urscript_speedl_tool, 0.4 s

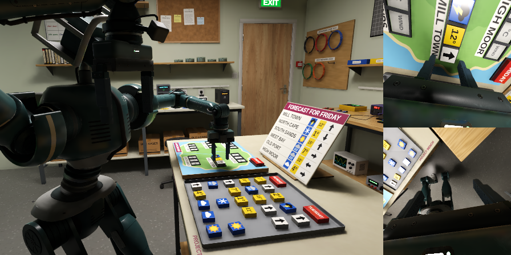R -117 67 455, 0 100 0, -40 0 -92, 110. L 122 371 1041, 0 100 -1, 99 0 16, 50. Base. Camera 433, 0 22 98, 100 2 0

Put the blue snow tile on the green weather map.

speedl(in_tool([0.000, 0.000, 0.000, 0.00, 0.00, 0.00]), a=5) # right
rq_move(0) # right
speedl(in_tool([-0.203, -0.051, -0.025, 0.00, 0.00, 0.00]), a=5) # left
rq_move(139) # left
set_base([0.000, 0.000, 0.000])
